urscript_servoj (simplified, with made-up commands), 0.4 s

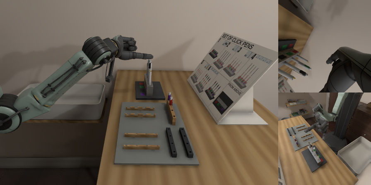R joints -5 21 108 56 -63 -124, 730 219 1021, 95 27 -15, -27 96 2, 80, tips 21 -11 148, 19 124 149, 8 53 89, -14 48 79. Torso joints 541. Camera 544 -578 1225, 20 88 -43, 98 -21 3
servoj([-0.0839, 0.3616, 1.8860, 0.9770, -1.1053, -2.1691])
rq_move(78)
set_thumb([0.021, -0.011, 0.148])
set_index([0.019, 0.124, 0.149])
set_middle([0.008, 0.053, 0.089])
set_ring([-0.014, 0.048, 0.079])
set_torso([0.541])

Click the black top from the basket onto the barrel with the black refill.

servoj([-0.0966, 0.3624, 1.8986, 0.9276, -1.0928, -2.0938])
rq_move(87)
set_thumb([0.019, -0.008, 0.149])
set_index([0.019, 0.118, 0.150])
